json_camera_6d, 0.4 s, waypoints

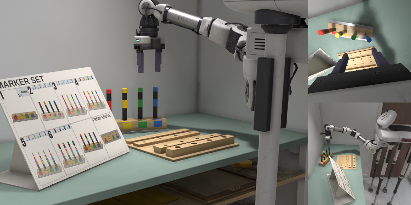R -17 -123 1871, 0 99 15, 76 -10 65, 70. Base. Camera 429, 1 -99 -17
{"arm": {"position": [-0.017, -0.123, 1.871], "rotation": [-0.653, -0.115, 0.749, 0.758, -0.098, 0.645], "gripper": 0.070}, "base": [0.000, 0.000, 0.000]}

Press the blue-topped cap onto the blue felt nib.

{"done": true}
